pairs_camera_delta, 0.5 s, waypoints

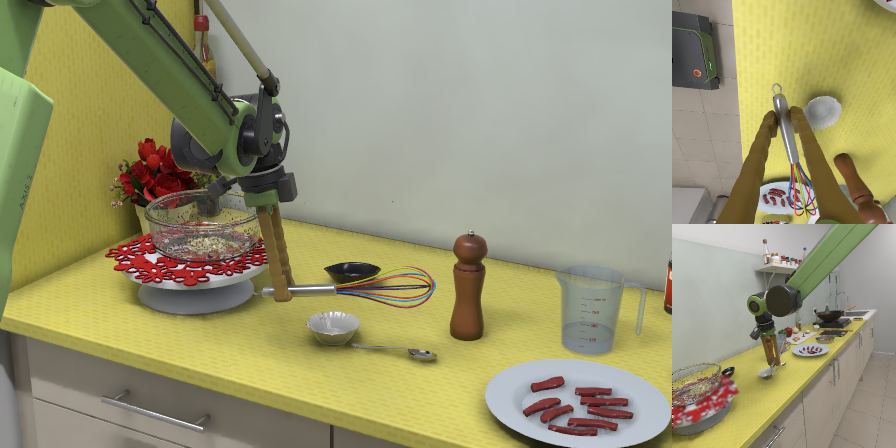R -77 94 1618, 18 94 30, 18 -33 93, 16. Camera 1631, 0 -94 -34

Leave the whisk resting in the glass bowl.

position x=-44 y=-95 z=-2 rotation rx=+0.4 ry=-19.9 rz=-5.4 grip=-16
